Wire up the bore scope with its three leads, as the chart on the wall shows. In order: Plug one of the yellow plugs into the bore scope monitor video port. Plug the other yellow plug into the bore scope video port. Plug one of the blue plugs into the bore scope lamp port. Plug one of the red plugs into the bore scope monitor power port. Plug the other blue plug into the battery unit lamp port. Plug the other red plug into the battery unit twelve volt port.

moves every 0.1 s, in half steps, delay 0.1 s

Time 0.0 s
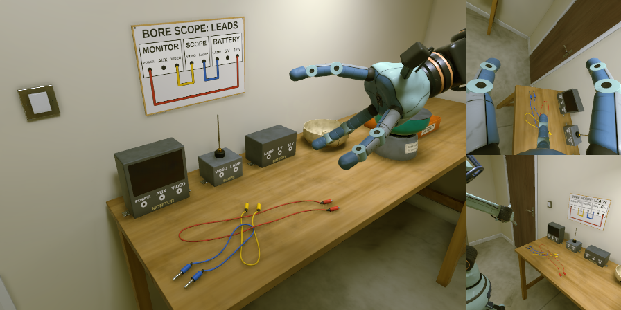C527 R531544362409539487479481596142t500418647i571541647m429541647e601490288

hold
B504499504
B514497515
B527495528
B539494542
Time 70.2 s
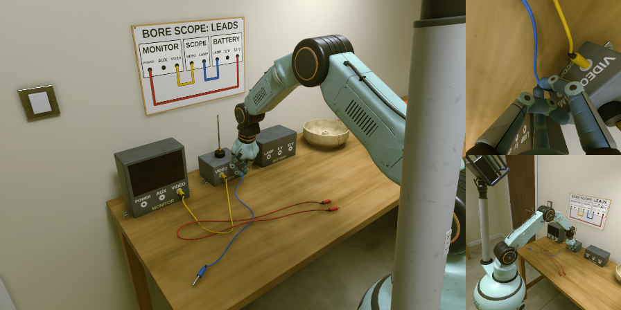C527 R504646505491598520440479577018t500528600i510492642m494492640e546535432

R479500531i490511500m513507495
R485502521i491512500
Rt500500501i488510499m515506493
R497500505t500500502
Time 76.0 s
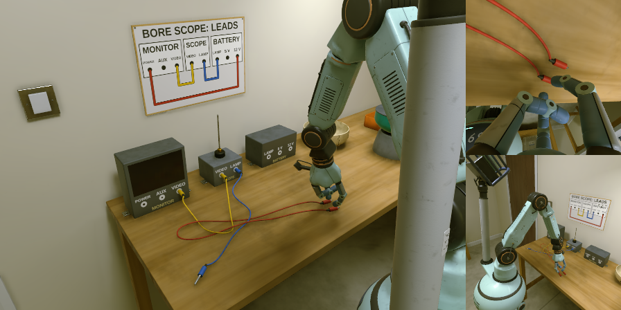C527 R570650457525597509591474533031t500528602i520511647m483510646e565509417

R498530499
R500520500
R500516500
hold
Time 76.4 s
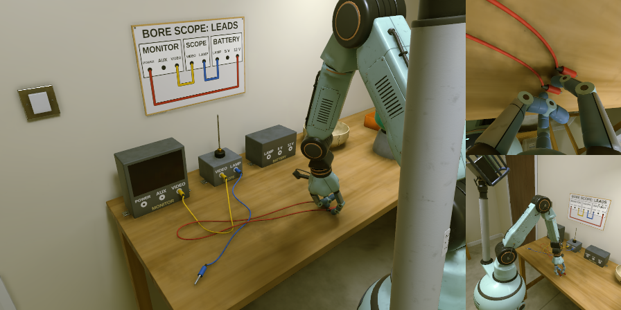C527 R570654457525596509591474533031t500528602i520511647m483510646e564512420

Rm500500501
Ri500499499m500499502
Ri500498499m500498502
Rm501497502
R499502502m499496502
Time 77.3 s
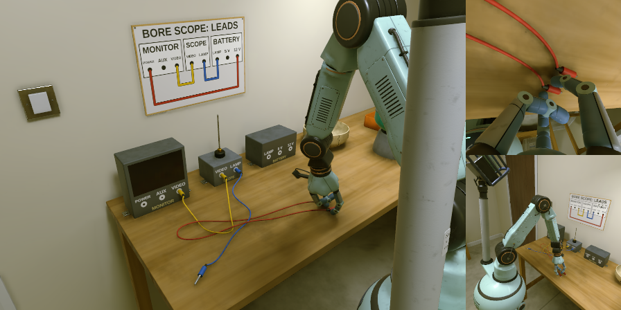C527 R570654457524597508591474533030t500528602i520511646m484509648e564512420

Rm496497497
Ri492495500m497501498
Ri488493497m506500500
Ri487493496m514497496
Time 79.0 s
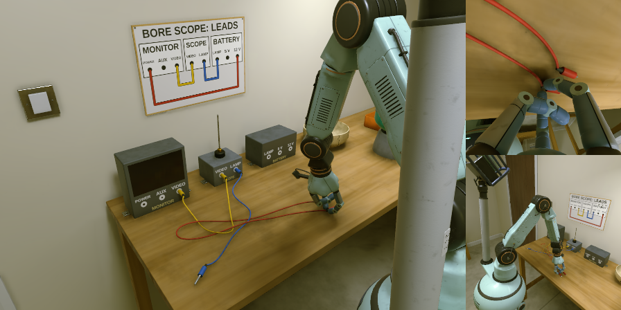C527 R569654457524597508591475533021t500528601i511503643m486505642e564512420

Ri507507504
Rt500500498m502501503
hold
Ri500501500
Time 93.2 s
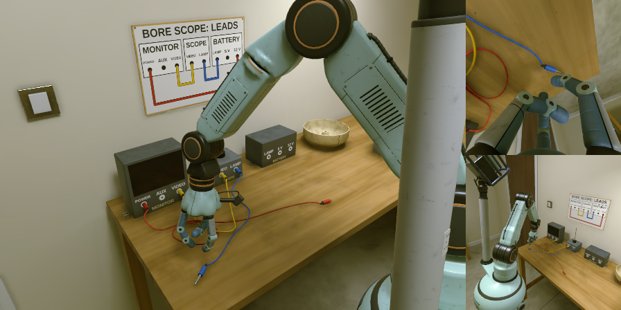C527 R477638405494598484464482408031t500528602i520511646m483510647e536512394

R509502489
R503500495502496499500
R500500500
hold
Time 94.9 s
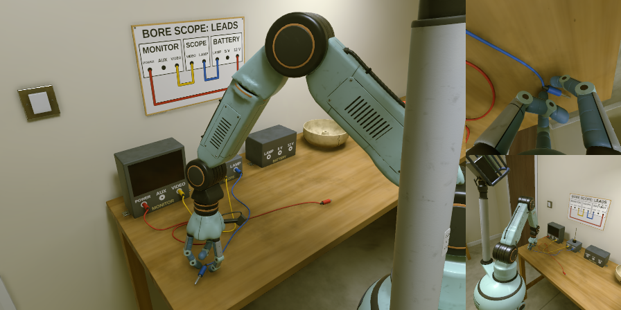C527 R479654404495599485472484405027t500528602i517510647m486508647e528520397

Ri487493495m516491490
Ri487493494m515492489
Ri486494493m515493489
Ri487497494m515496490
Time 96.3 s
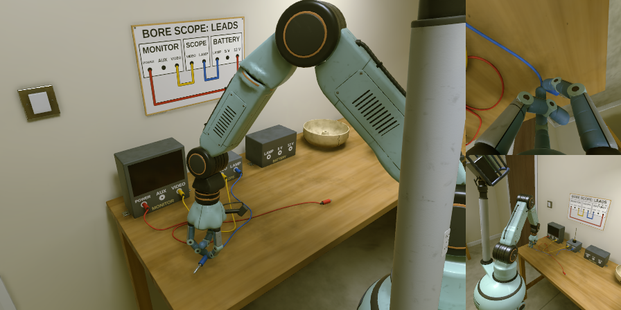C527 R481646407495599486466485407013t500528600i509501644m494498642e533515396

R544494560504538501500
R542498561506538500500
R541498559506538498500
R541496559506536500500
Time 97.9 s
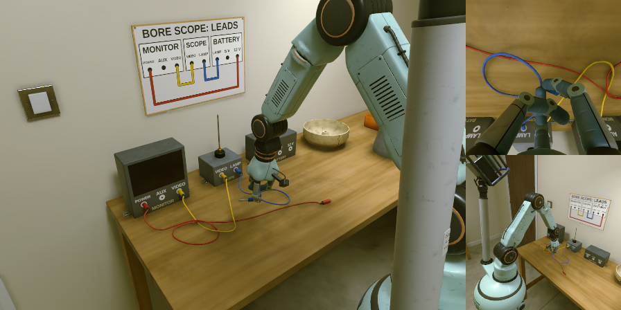C527 R517642460491599511401492492013t500528600i509502644m494498642e554510411

R542496561506536498500
R541498559504536501500
R541498559504538501500
R541498559506538500500
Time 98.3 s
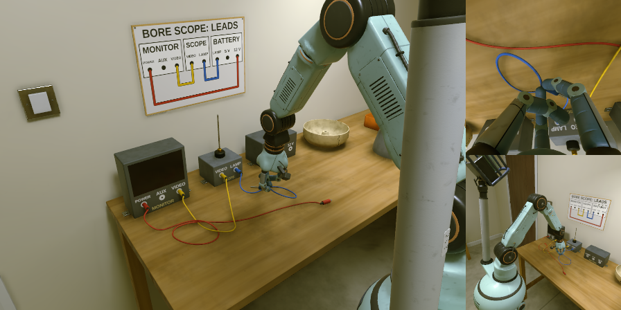C527 R526642474495599517402492520013t500528600i509502644m494498642e557512416

R540496562506538500500
R540496562506538498500
R539498560506538498500
R540500562506538500500
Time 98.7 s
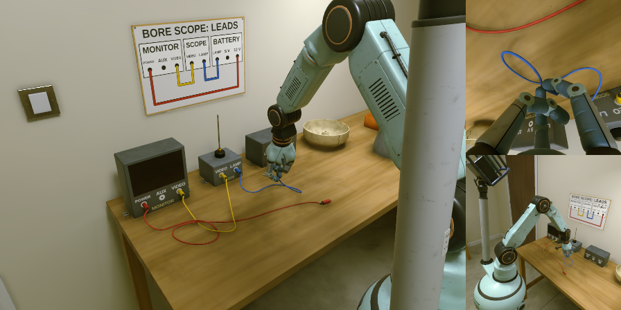C527 R535641487501598521412491547013t500528600i509502644m494498642e559515421

R535500565506536500500
R518504578504532501500
R496510588504526499500
R478516577504514499500
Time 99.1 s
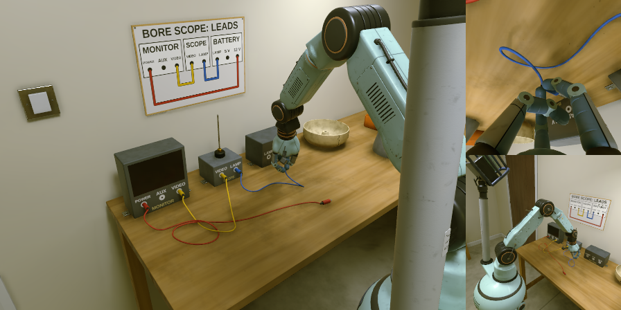C527 R542641505507597523430488570013t500528600i509502644m494498642e560524431

R470516556502504499500
R479508529
R492502508
hold
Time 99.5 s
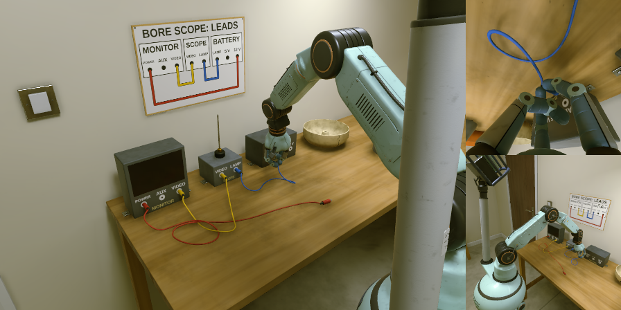C527 R538644515509597523433489573013t500528601i509502644m494498642e557531435

hold
hold
R510498506505496503500
R518496512508494506500
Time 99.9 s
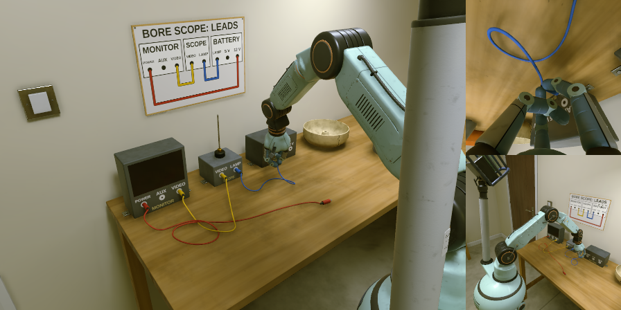C527 R538644515509597524433488573013t500528600i509502644m494498642e557531435

R517500518506494507500
R511506524505494505500
R504508522
R500506516
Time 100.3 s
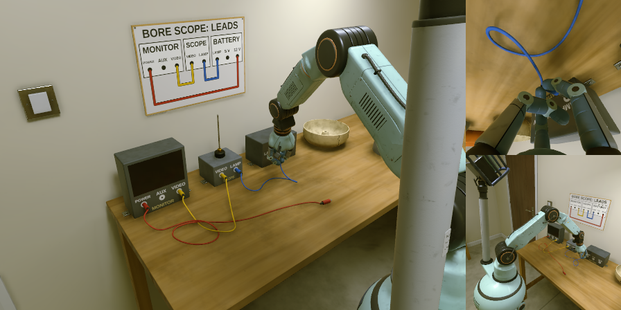C527 R541644519504596529430482569013t500528600i509502644m494498642e560530436

R499504513
R499504511
R498502507
R495500505
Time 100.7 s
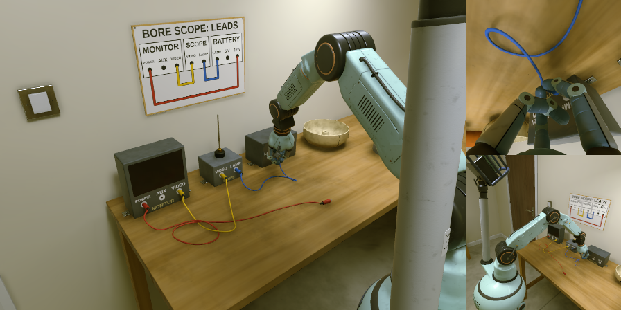C527 R540646522503596529430482569013t500528600i509502644m494498642e560533437

hold
R498500501
hold
hold
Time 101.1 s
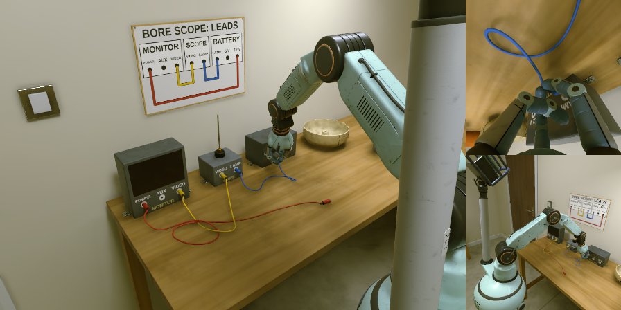C527 R540646523503596529430482569013t500528600i509502644m494498642e560534438

hold
R494500510502502501500
R488500518505504505500
R485502521506506507500
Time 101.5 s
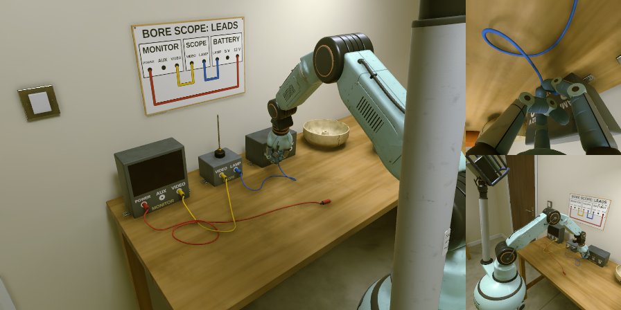C527 R539646524503595530431480569013t500528601i509501644m494498642e560534438

R486500523508506506500
R484502525505504505500
R482500526
R481500530t500500501i488507498m514504493
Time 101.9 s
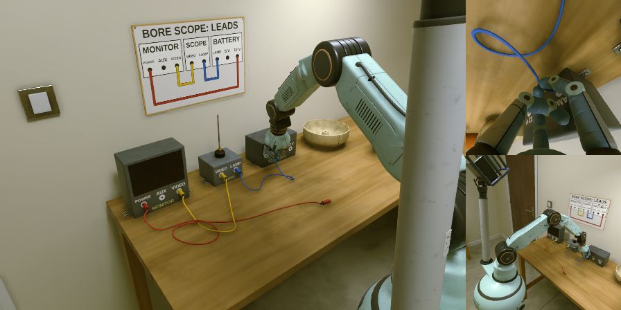C527 R537646528501594533434476571017t500528600i510494642m494493640e559536439

R479500531i489510499m513507495
R485502521t500500502i489511499
Ri488509498m515505493
R495500505t500500499
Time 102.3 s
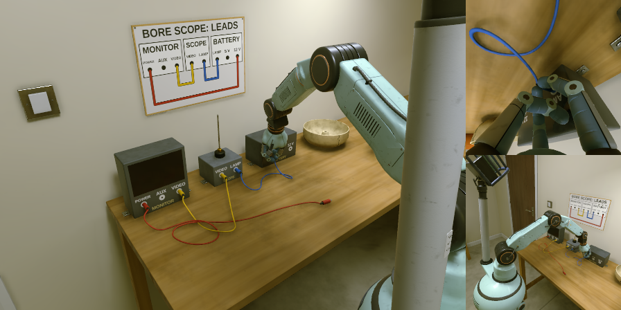C527 R535646530501594533434476571018t500528602i510493642m494492639e558540441

R503500495
R508498485
R511498480i488506497m516502491
R509498487i488501495m517498489
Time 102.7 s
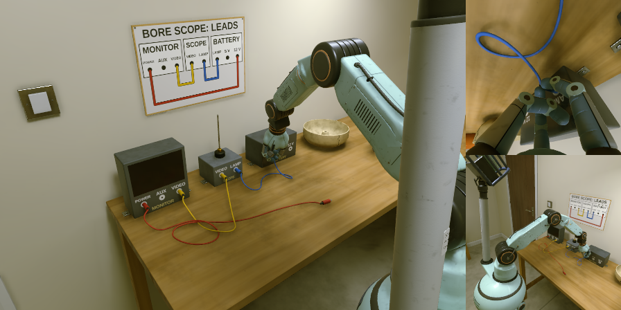C527 R536646528500594534434475571013t500528600i509502644m494499642e559536439

Ri488496493m517495487
Rt500500501i488493493
Ri488493492m516496488
Rt500500502i506504499m493504502
Ri507505499m492505500
Ri507504499
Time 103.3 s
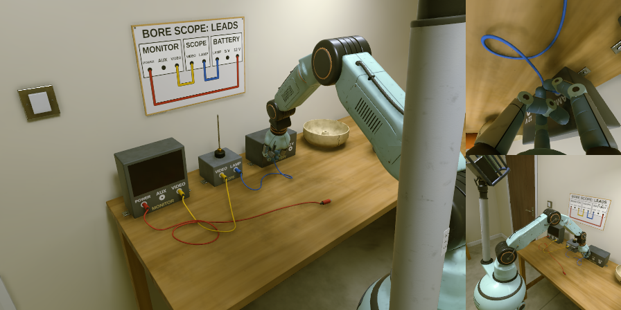C527 R537646528500594534434475571014t500528601i510504644m494498642e559535439

Rt500500498i509505500m491507502
R500502500i507505502m493507504
Ri504504503m496506504
Rm499503503
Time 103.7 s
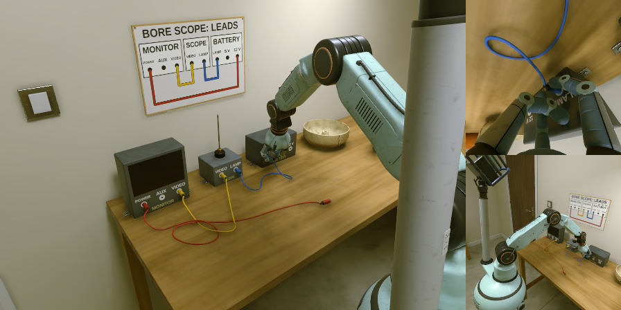C527 R537646527500594534434475571028t500528601i519510644m484506643e559535439

hold
Rt500500501
hold
Rt500500502m501501500
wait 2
R507478488
R516456475500502500500
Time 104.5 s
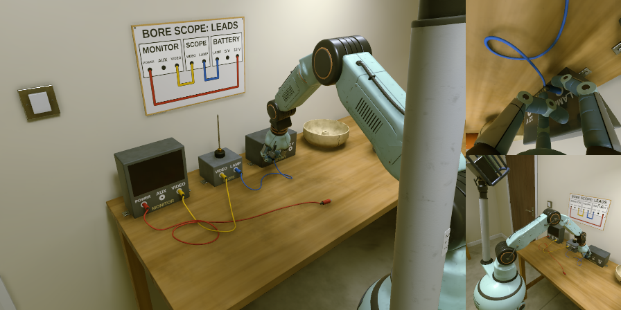C527 R537646527500594534434475571031t500528602i521512646m484510646e559535439

R523450464501512502500
R526460458501524504500
R523478456501532504500
R518496460499534504500
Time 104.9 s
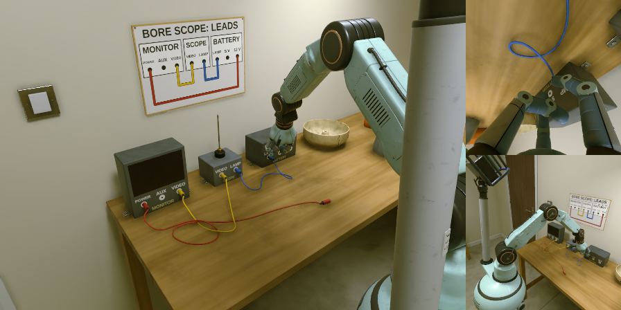C527 R542636520502594535441473576031t500528602i521512646m484510646e562524432

R516502462499536504500
R517502464501538504500
R516502462502538506500
R516502462500538506500
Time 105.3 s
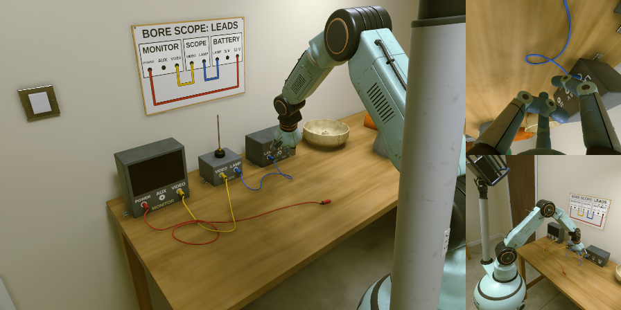C527 R546636511508594534465471589031t500528602i521512646m484510646e562520427

R516504462499538504500
R517504464499536504500
R517502464502536506500
R516502462502538506500
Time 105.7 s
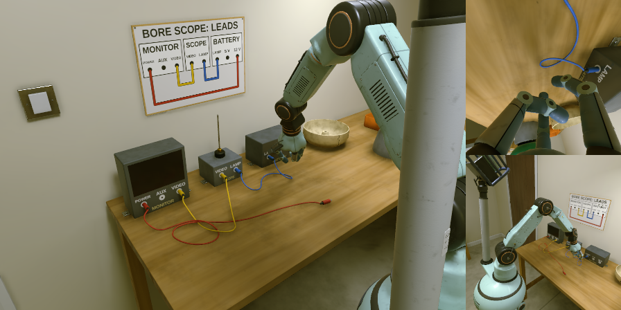C527 R550636503514594532492469595031t500528602i521512646m484510646e562516424

R516502462500538506500
R517502464499536504500
R519504464501536504500
R516502462502538506500
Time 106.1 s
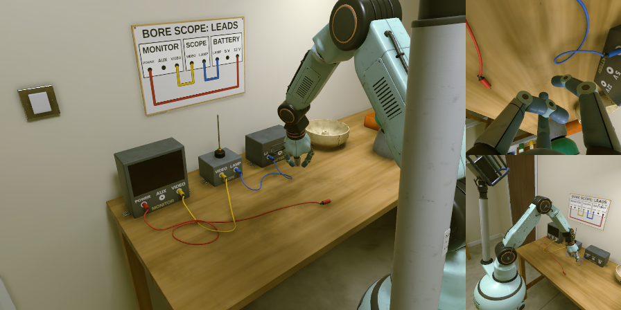C527 R554637495519594528520468593031t500528602i521512646m484510646e563514421

R516502462500538506500
R517504464499538504500
R518502466501536504500
R517502464502536506500
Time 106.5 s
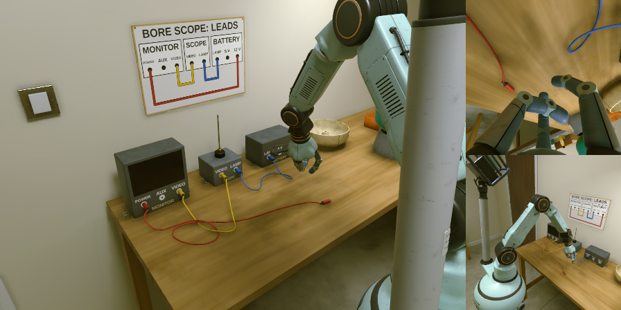C527 R558637486522595523547469582031t500528602i521512646m484510646e564511419

R516502462500536506500
R518502462499538504500
R519502464499536504500
R518504466502536506500
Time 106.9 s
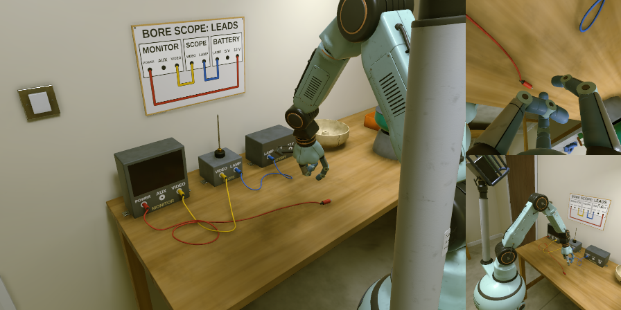C527 R562637478525595518569470566031t500528602i521512646m484510646e565509416

R517504464502536506500
R517502464500536506500
R514500469499532504500
R512502476501524502500
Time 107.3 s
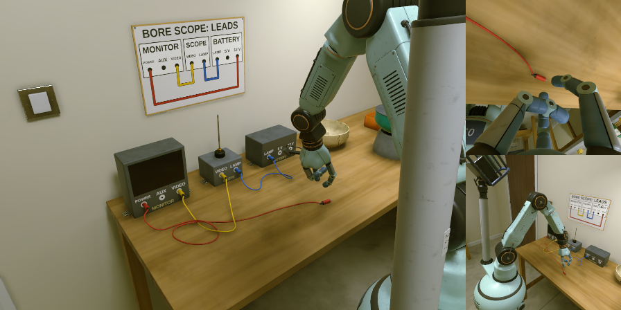C527 R565638470524596512586473544031t500528602i521512646m484510646e567507414

R507502488501514502500
hold
hold
hold
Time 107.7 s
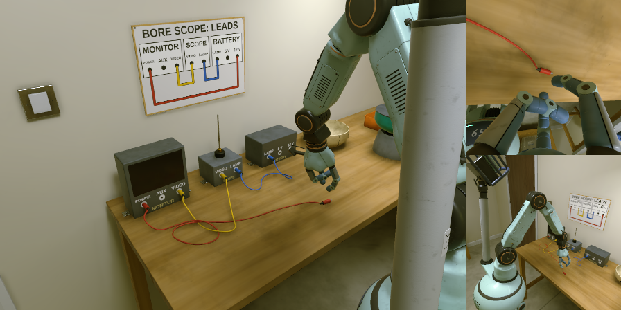C527 R567638467524597509591474533031t500528602i521512646m484510646e567506413

R498530501500492500500
R498560499500486500500
R498564499499486498500
R498552501500488500500
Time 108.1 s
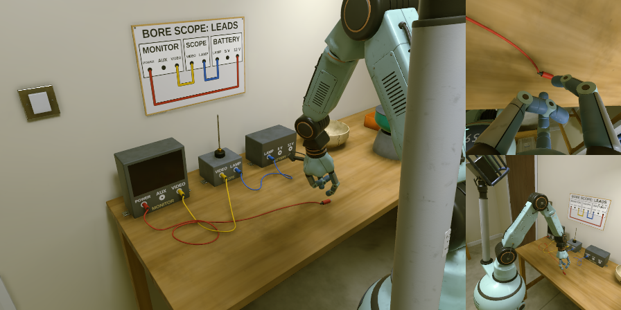C527 R567645466524597510589474538031t500528602i520512646m484510646e566509417

R498538501500492500500
R500524500500496500500
hold
hold
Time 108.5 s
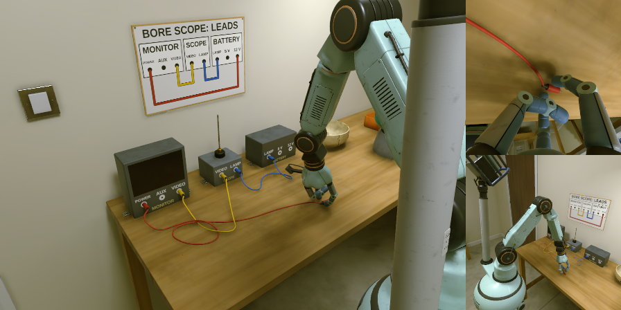C527 R567654467524597511586474544031t500528602i520512646m484510646e563515423

R500500500
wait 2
R500498500
R500496500
hold
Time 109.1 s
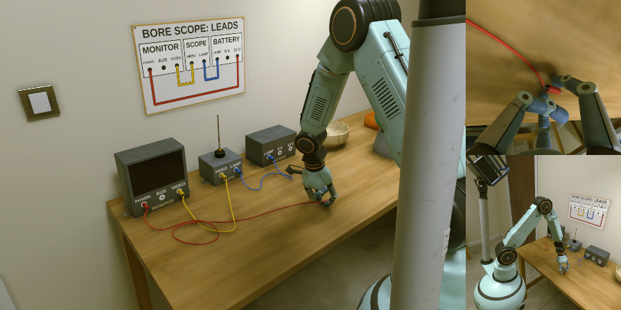C527 R566654467523597512586474543031t500528602i520512646m484510646e563515423

hold
hold
Ri491495500m513492495
Ri489494498
Ri488493497m513492494
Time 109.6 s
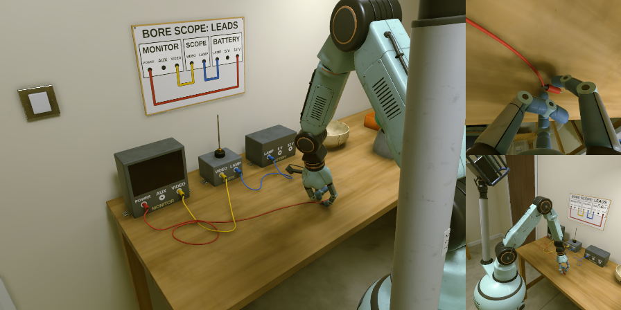C527 R566653467523597512586474543029t500528602i519511647m486509646e563514422

Ri487493495m510494495
Ri487493494m512494493
Rm512496494
Rm509498495
